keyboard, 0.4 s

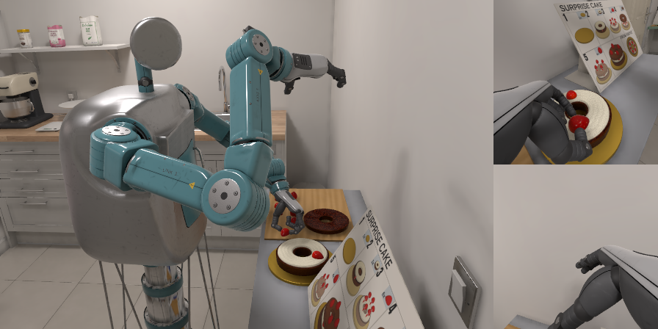R 146 156 882, 22 62 75, 97 -20 -12, 96, tips 15 -12 123, 21 106 124, 4 106 125. L 94 638 1022, -27 85 -45, -85 1 53, 13, tips 17 -27 107, 17 -66 108, 6 -44 67. Base. Camera 716, -1 37 93, 100 4 0

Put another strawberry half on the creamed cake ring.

L> d2 f3 s30 e16 x3 thumb 1 0 0 index -1 -1 0 middle 0 0 1
